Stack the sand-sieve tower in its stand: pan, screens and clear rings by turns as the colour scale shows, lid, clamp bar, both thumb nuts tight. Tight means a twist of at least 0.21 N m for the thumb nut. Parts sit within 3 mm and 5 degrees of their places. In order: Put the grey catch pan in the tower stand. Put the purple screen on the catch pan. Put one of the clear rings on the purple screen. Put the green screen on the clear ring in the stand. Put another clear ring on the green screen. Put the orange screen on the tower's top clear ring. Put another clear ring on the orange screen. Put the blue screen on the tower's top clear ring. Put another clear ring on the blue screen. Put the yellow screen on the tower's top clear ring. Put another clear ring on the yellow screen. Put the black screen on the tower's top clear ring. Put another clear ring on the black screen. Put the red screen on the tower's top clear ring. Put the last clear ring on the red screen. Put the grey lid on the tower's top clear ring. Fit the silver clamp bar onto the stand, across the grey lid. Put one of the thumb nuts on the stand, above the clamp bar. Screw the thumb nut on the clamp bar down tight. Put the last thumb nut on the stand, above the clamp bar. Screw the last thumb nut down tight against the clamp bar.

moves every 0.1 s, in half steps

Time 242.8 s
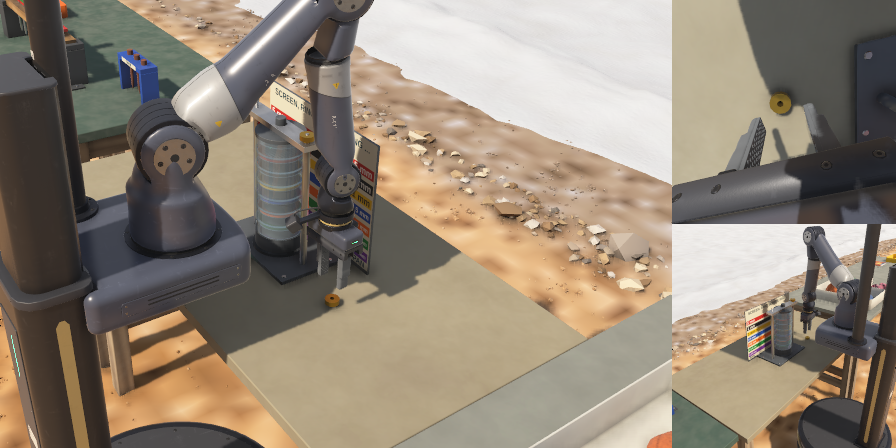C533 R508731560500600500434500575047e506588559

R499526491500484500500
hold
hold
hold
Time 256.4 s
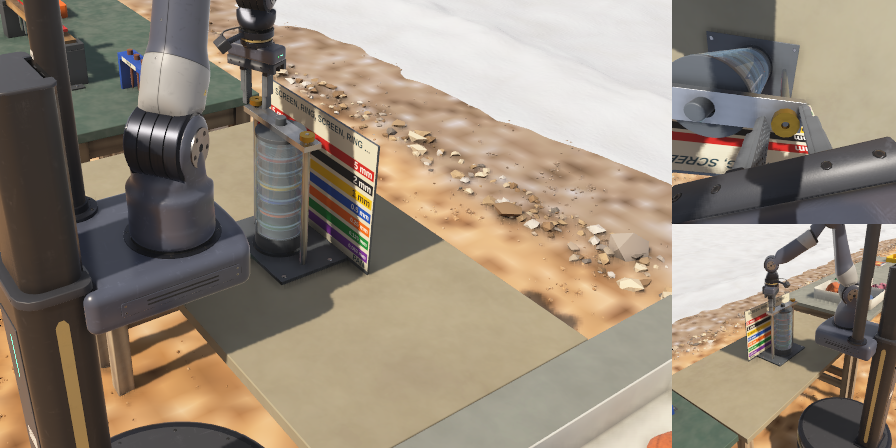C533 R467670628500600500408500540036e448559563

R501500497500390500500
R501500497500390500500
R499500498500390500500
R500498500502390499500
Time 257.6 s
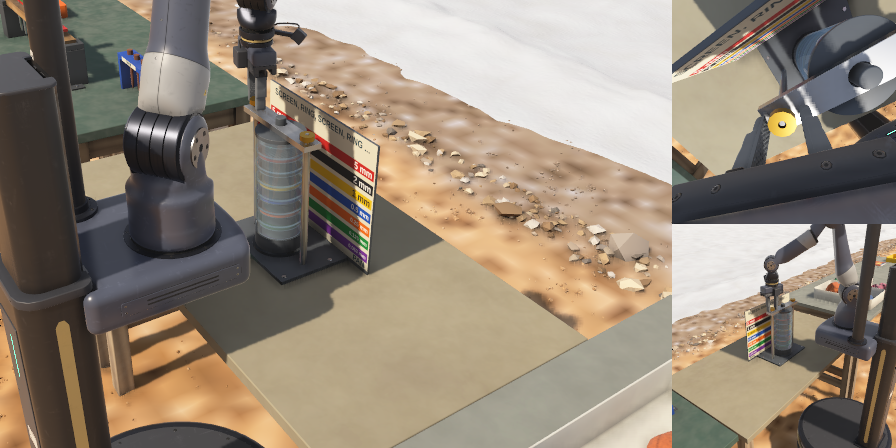C533 R467670628500600500547500412036e448559563

R502500499501390497500
R499500498500398500484
R499498498500448500500
R501498497500506500500
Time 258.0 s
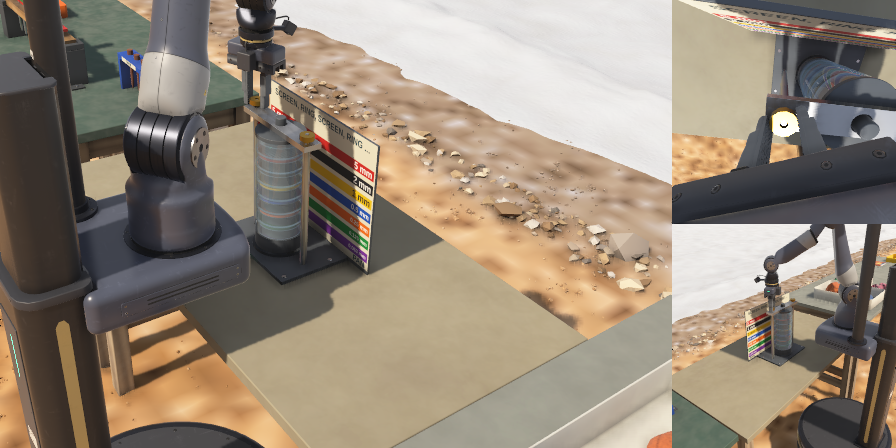C533 R467670628500600500585500448030e448559564

R502498496500558500500
R502498496501594502500
R502498496501608502500
R502498496500612500500
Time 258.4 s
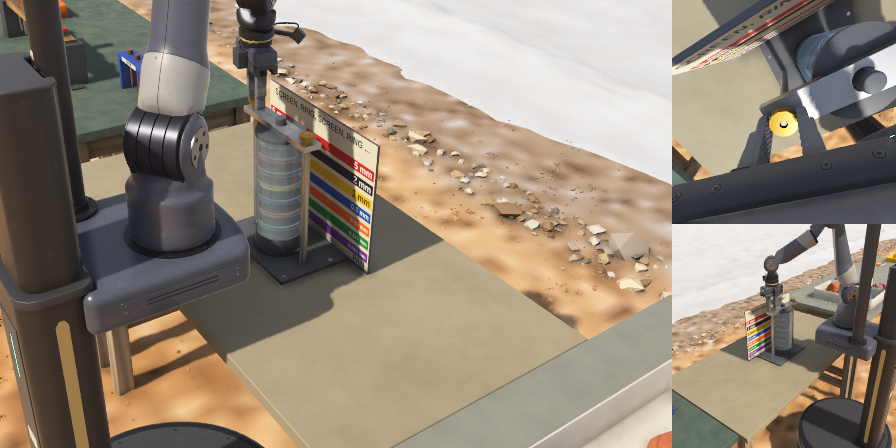C533 R467670628500600500534500406029e448559563

R502498496500612500500
R502498496500610500500
R502498496500610500500
R501498495501612502500
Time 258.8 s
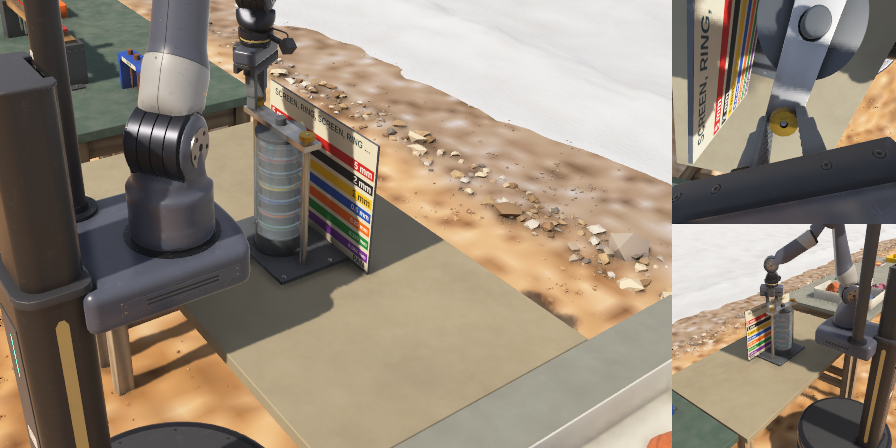C533 R467670628500600500454500411029e448559563

R501498495501612502500
R501498495498612501500
R501498495498610501500
R501498495498612501500
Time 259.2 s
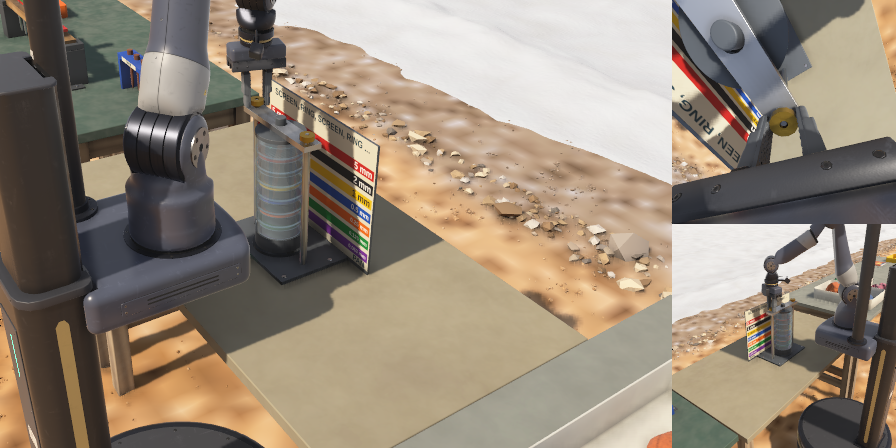C533 R467670628500600500404500473029e448559563

R501498495499612503500
R501498495501612502500
R501498495500612500500
R501498495498612501500
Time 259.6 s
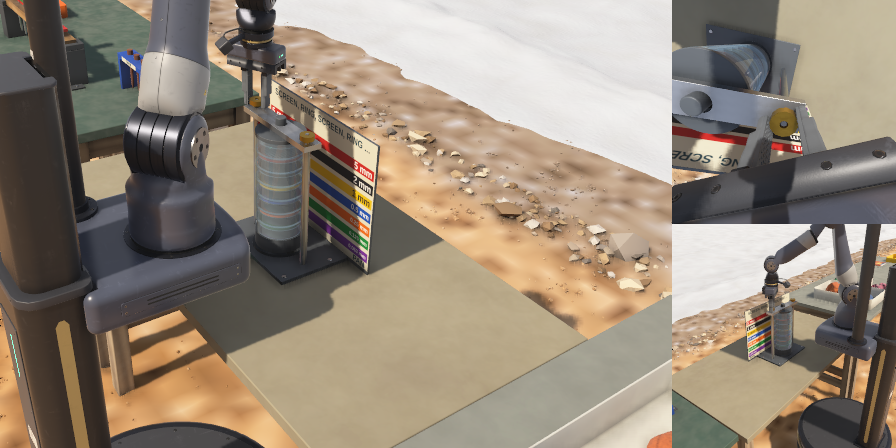C533 R467670628501600500415500553029e448559563

R501498495499610503500
R501498495501612502500
R501496495501612502500
R501496495501612502500
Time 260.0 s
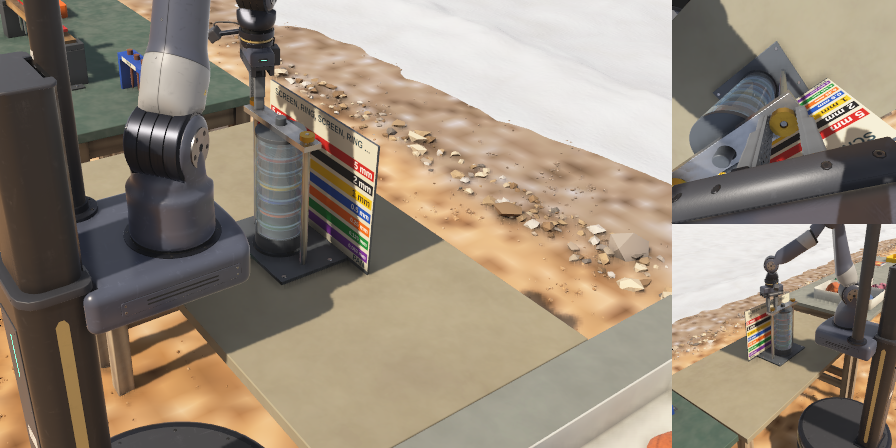C533 R467670628500600500481500598029e448559563

R500496496499612503500
R500496496499610503500
R500496496500612500500
R500496496500612500500
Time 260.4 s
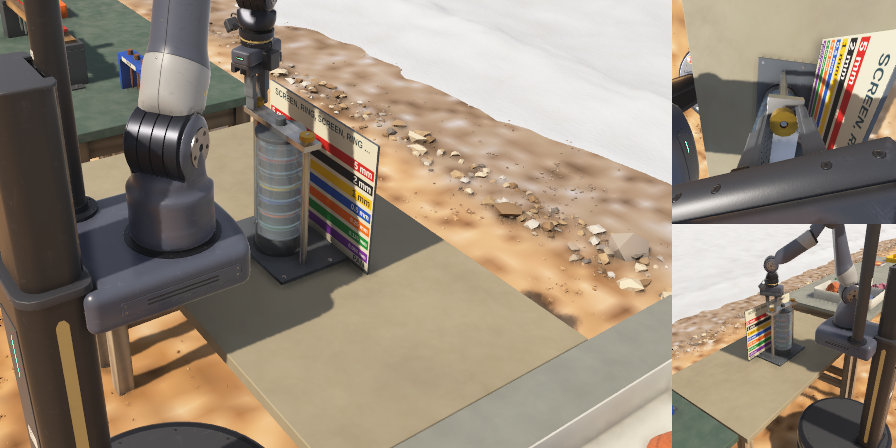C533 R467670628500600500559500581029e448559563

R500496496500612500500
R500496496500612500500
R500496496501612502500
R500496496501604502500
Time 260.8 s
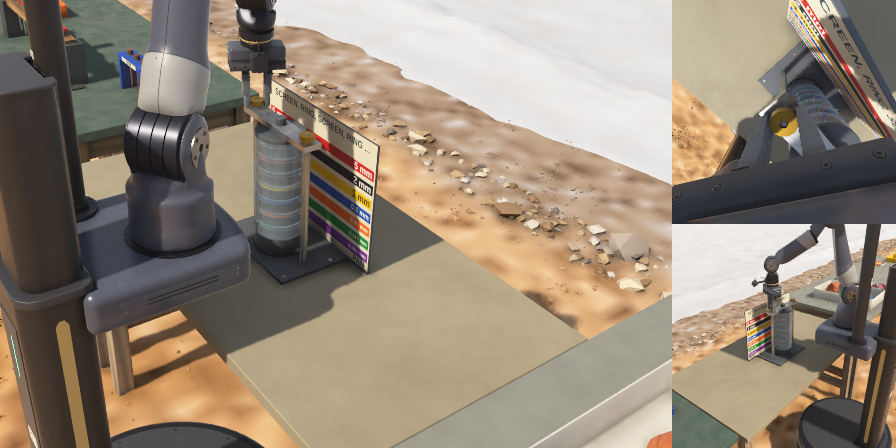C533 R467670628500600501599500511029e448559563

R501496495500566500500
R502496496498524501500
hold
R501496497500502500500
hold
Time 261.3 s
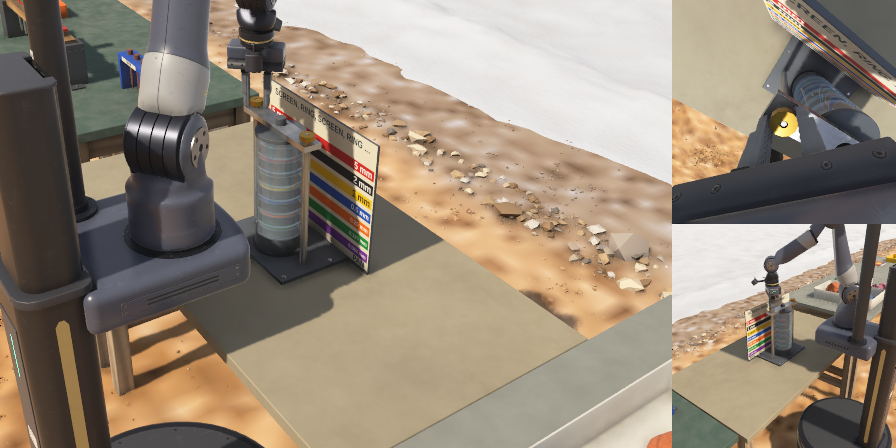C533 R467670628500600500600500492029e448559563

R501496497500500500510
R502496496500490500507
R501496497500472500500
R501498497500438500500
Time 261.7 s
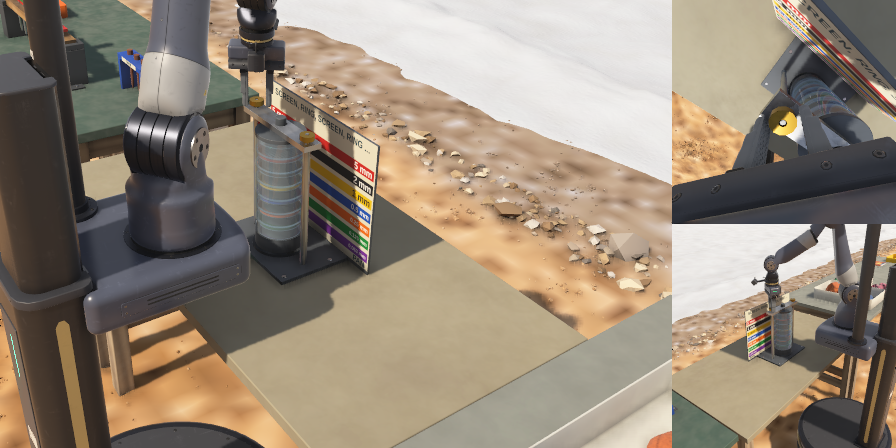C533 R467670628500600500600500508036e448559563

R501500497500408500500
R501500497500394500500
R499500498502392499500
R499498498502392499500
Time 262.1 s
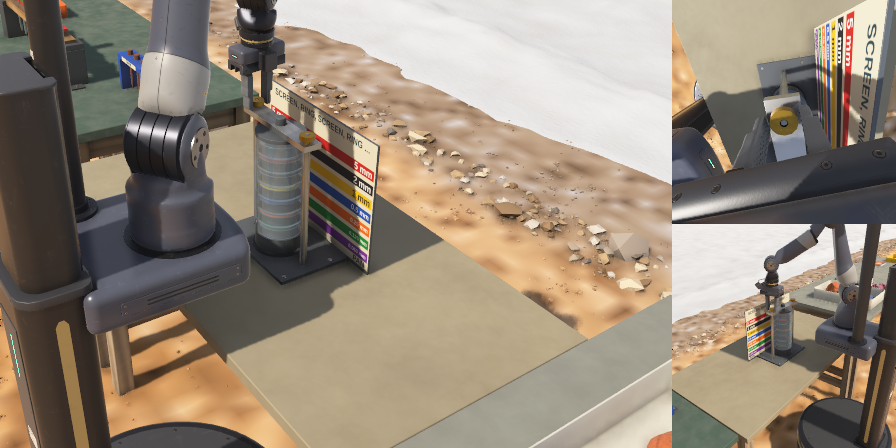C533 R467670628500600500564500576036e448559563

R501498497499392498500
R501500497499390498500
R501500497500390500500
R501498497500390500500
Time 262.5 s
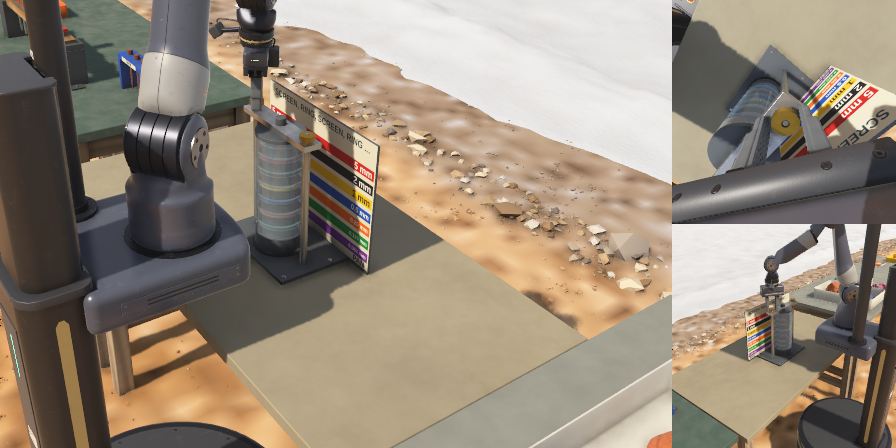C533 R467670627500600500487500599036e448559563

R502498499500392500500
R499500498500390500500
R501500497502390499500
R501498497502392499500
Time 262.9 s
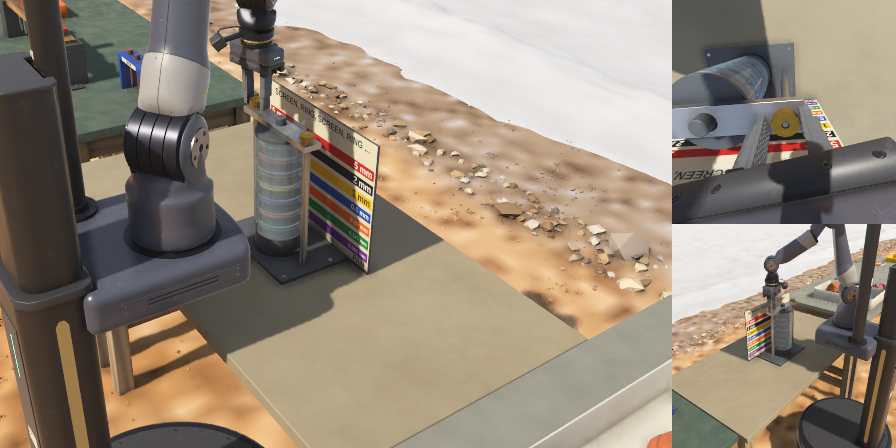C533 R467670627500600500419500558036e448559563

R501498497499392498500
R500498500499390498500
R500500500500390500500
R501500497500390500500
